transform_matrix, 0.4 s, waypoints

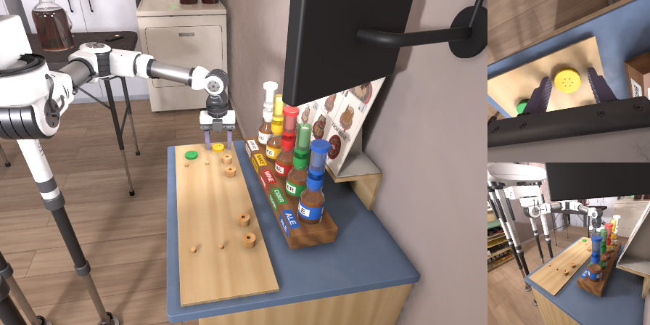R 622 324 21, 0 0 -100, 100 1 0, 59. Base. Camera 674 -652 606, 3 83 -56, 100 -3 1
matrix: -0.010 1.000 0.001 0.622 1.000 0.010 0.002 0.324 0.002 0.001 -1.000 0.021; gripper: 0.059
base: 0.000 0.000 0.000

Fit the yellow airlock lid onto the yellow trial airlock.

matrix: -0.011 1.000 0.010 0.622 1.000 0.011 0.000 0.324 0.000 0.010 -1.000 0.019; gripper: 0.037
